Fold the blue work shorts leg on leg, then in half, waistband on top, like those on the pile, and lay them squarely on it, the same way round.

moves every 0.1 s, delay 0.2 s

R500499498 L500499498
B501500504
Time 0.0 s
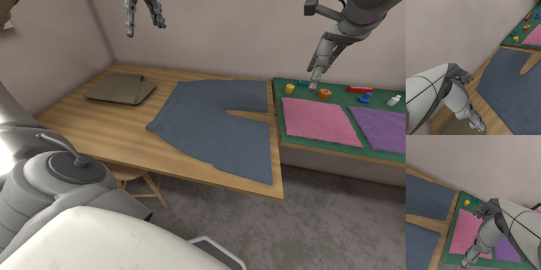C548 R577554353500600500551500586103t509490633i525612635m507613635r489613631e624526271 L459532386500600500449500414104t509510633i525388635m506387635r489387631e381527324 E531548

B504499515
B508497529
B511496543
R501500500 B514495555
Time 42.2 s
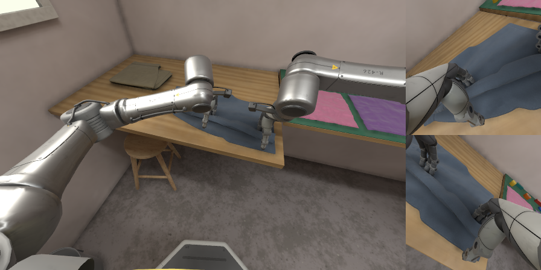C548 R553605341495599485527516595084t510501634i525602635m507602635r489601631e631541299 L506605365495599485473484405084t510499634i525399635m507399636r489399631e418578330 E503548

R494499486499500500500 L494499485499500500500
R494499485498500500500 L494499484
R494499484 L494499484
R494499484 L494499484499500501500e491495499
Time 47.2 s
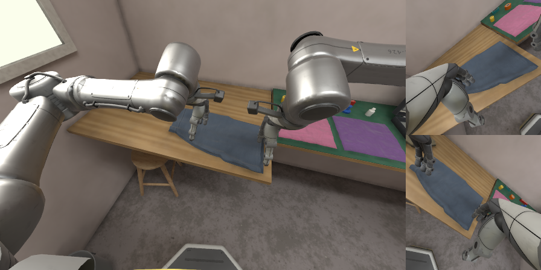C548 R545591317493597477527524593084t510501634i525601635m507601635r489601631e628532302 L497592339494598480473479406084t510499634i525399635m507398636r489399631e406557330 E503548

hold
hold
B502502498
B508509491
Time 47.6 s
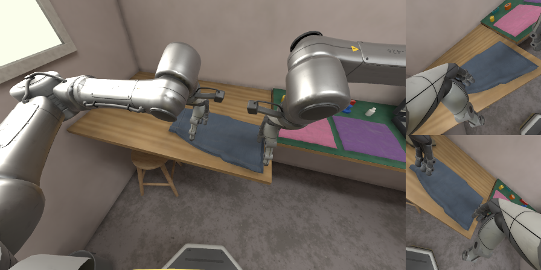C548 R545591317493597477527524593084t510501634i525601635m507601635r489601631e627532302 L497591339494598480473479406084t510499634i525399635m507398636r489399631e406557330 E503548

B517518481
B526528470
B534536462
B539542456
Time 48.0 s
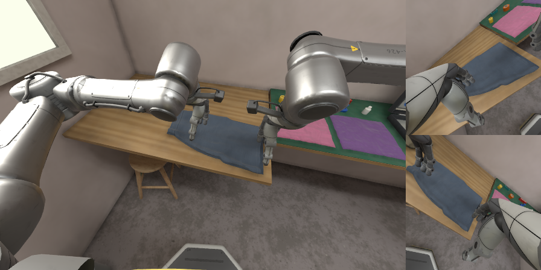C548 R544591318493597477527524593084t510501634i525601635m507601635r489601631e626533303 L497591339494598480473479406084t510499634i525399635m507398636r489399631e404557331 E503548

B543545453
B545546450
B545545451
B542543453
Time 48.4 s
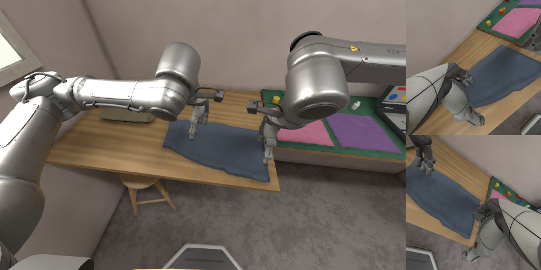C548 R545591318493597477527524593084t510501634i525601635m507601635r489601631e628532302 L497591339494598480473479406084t510499634i525399635m507398636r489399631e406557326 E503548

B537539459
B530532465
B523524474
B514515484
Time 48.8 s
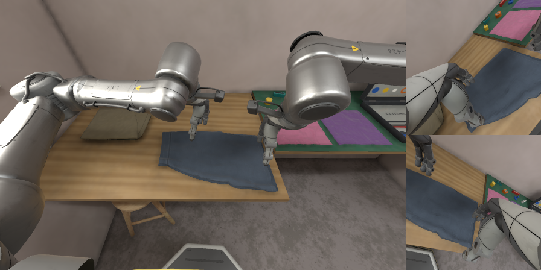C548 R545591317494597477527524593084t510501634i525601635m507601635r489601631e628532301 L497592338494598480473479406084t510499634i525399635m507398636r489399631e407556329 E503548

hold
hold
hold
hold
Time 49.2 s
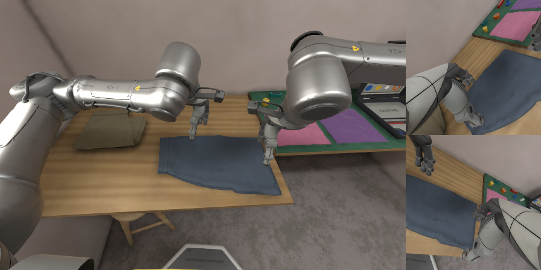C548 R545591317494597477527524593084t510501634i525601635m507601635r489601631e628532301 L497591338494598480473479406084t510499634i525399635m507398636r489399631e406556329 E503548

hold
hold
hold
hold
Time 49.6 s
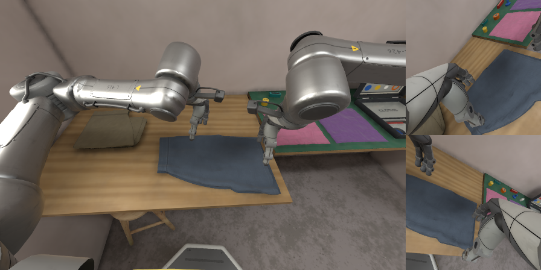C548 R545591318493597477527524593084t510501634i525601635m507601635r489601631e627532301 L497592339494598480473479406084t510499634i525399635m507398636r489399631e406556330 E503548

hold
hold
R495499499501501500500t500502500i500499500m500499500r500499500 L497499501500502500500i500501500
R491500499501502500500t501505500i500495500m500496500r500496500 L494499503501504499500t501497500i500505500m500504500r500504500
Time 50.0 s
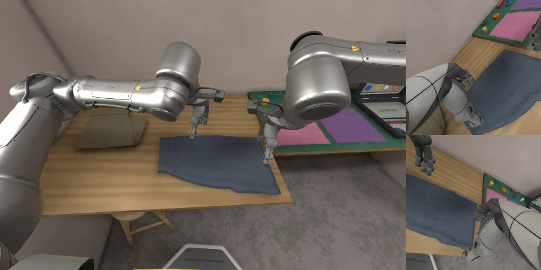C548 R545591317493597477527524593084t510501634i525601635m507601635r489601631e627532302 L497591339494598480473479406084t510499634i525399635m507398636r489399631e406556330 E503548

R487500499502502499500t501506500i500494500m500495500r500495500 L491500504501505499500t501493500i500505500m500507500r500505500
R485500499502503499500t501506500i500494500m500495500r500495500 L491500505501505498500t501495500i500505500m500505500r500505500
R483500499502503499500t501506500i500495500m500495500r500495500 L490500506501506498500t501496500i500505500m500505500r500505500
R482500500502504499500t500502500i500499500m500499500r500496500 L489500507501507498500t501496500i500505500m500505500r500505500
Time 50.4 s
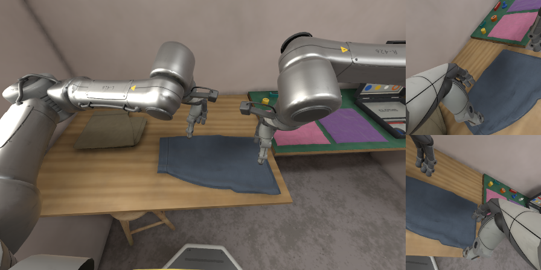C548 R541591318494598479529522593074t511506634i525596635m507597635r489597631e624532305 L495592340494598481468480407075t511494634i525404635m506404636r489403631e403557328 E503548

R481501500503504499500t500509500i500495500m500497500e475493518 L488500507501508498500t500495500i500503500m500501500
R480501500503504499500t500501500i500499500m500499500e472485516 L488501507501508498500t501483499i500509500m500504499
R478502499503504499500t500504500i500497500m500498500e469482516 L487501508501509498500t500499500i500501500m500501500
R477502499503505499500t500497500i500501500e466483516 L487502508501509498500i500498500
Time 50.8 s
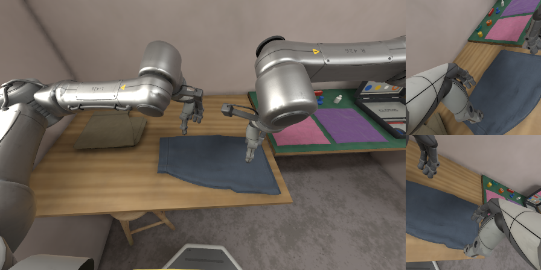C548 R534592318494598483535519592062t512513634i525591635m506593635r489592631e614531313 L490592344495598483457483411064t512489634i525409635m506407636r489408631e396558325 E503548

R476503500504506499500e462487516 L486503509502510498500
R475504501504506499500m500499500e461490515 L486503509502511497500
R474505501504506499500e461495515 L485503509502511497500
R473505502504506499500 L485504509501511497500
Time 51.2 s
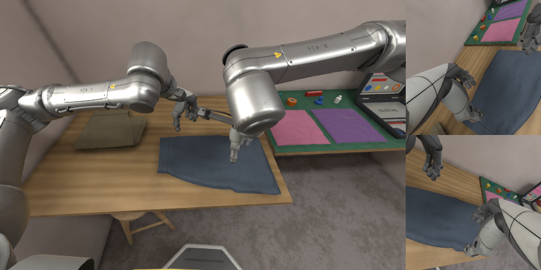C548 R523594319494599489543513589064t512511634i525591635m506592635r489592631e595523321 L484593349496599486443486419064t512489634i525409635m506409636r489408631e386560318 E503548

R473505502504506499500 L486505509502512497500
R473506502504506499500 L486506509502512497500
R473507502505506499500 L486506508502513497500
R473507503505507499500 L486506508502513497500
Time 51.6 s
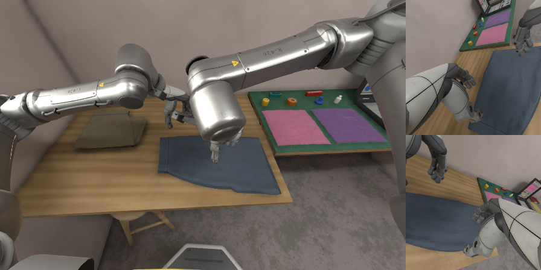C548 R513596320495600494551508586064t512511634i525591635m506591635r489592631e582523326 L479595352497599489431490429064t512489634i525409635m506409636r489408631e381561314 E503548

R473508504505507499500 L486507507502513497500
R473508505504507499500 L487508506502513497500
R474508505503507499500 L488508505501513497500
R475509505502508499500 L488508505501513497500
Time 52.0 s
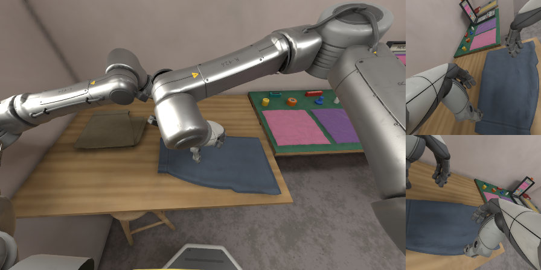C548 R499600323497600501560500580064t512511634i525591635m506591635r489592631e561526329 L472599356500600492417496445064t512489634i525409635m506409636r489408631e374563307 E503548

R475511505502508500500 L488508504501513497500
R475512505502508500500 L489508503501513497500
R475512506502508500500 L490510503501512497500
R477513506502507500500 L490512503500511498500
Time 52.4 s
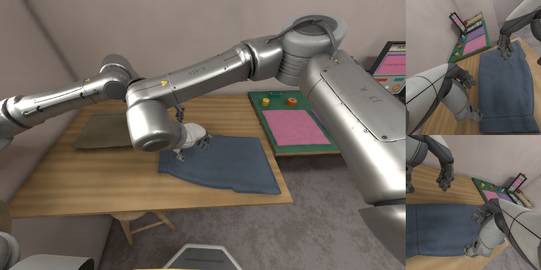C548 R490604325499600504568498573064t512511634i525591635m506591635r489592631e551529330 L468602358503600493408500460064t512489634i525409635m506409636r489408631e372564304 E503548

R478514506502507500500 L491513502499511499500
R479514506502507500500 L493514502499511498500
R479513506502507500500 L493514502499511498500
R480514506502507500500 L493515502499511499500
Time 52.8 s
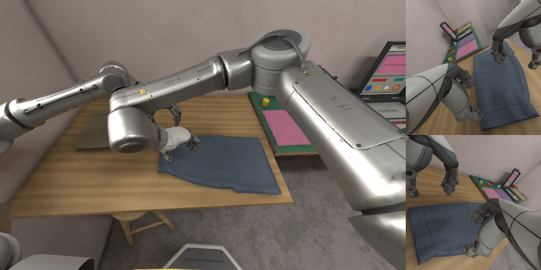C548 R480610328501600506576495565064t512511634i525591635m506591635r489592631e539535329 L463608360505600492403503476064t512489634i525409635m506409636r489408631e371566303 E503548

R482514506502506500500 L493515501500510499500
R483513505501506500500 L494515501500509499500
R484512505501505500500 L495515501499508499500
R485512505501505500500 L496514501499508499500
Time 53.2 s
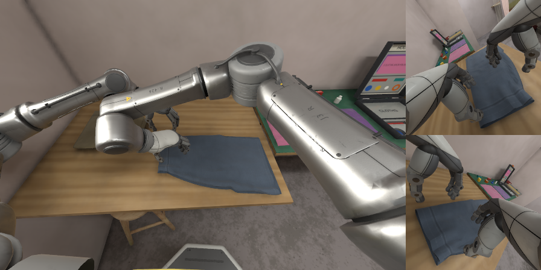C548 R470617332503600508583493556064t512511634i525591635m506591635r489592631e526541326 L460616361506599490400506493064t512489634i525409635m506409636r489408631e373571303 E503548

R487512505502505500500 L497513500500508499500
R489511504502504500500 L497512500500507499500
R490509503501503500500 L497511500499506499500
R491508503501503501500 L498510500500505499500
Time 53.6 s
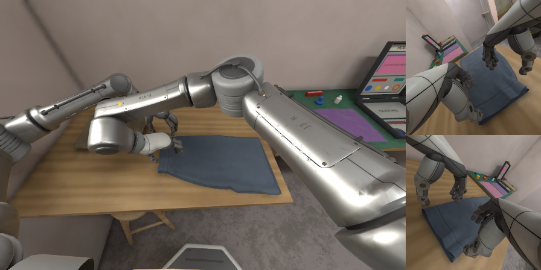C548 R464622334504599509586492550064t512511634i525591635m506591635r489592631e519546323 L458622362507599488400508504064t512489634i525409635m506409636r489408631e375575304 E503548

R492507503501503501500e491513495 L499508500500505499500
R494506502501503500500e493516496 L499506499500504500500
R497503501 L500503499
L500501499
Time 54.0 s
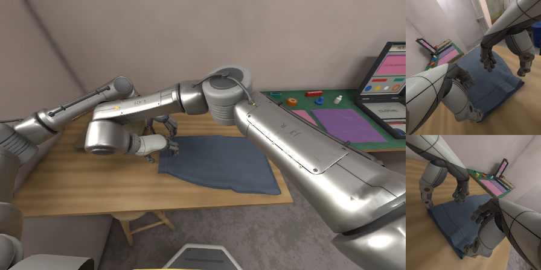C548 R460626336505599510588491546064t512511634i525591635m506591635r489592631e515551321 L457626362508599487401509511064t512489634i525409635m506409636r489408631e377577305 E503548

L500498499500500500500
L501499499
hold
hold
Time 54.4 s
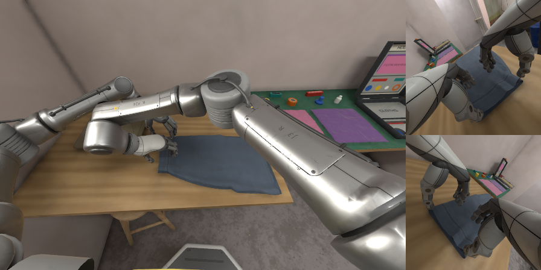C548 R460626336505599510589491545064t512511634i525591635m506591635r489592631e515551321 L457626362508599487401509512064t512489634i525409635m506409636r489408631e377577305 E503548

hold
R502499499 L502499499
hold
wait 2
R500501499 L501501499
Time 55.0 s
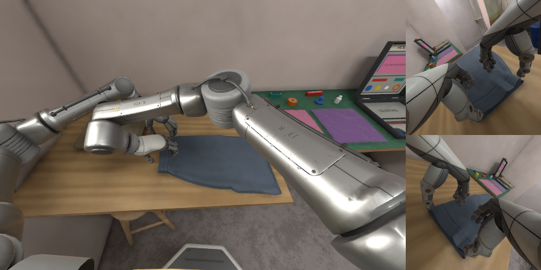C548 R460626336505599510589491545064t512511634i525591635m506591635r489592631e515551321 L457626362508599487401509512064t512489634i525409635m506409636r489408631e377577305 E503548

R500504499e497498498 L501503499
R500506500e497502498 L501505498
R500506500e499509499 L502507498
R500508499 L502509498e502503501
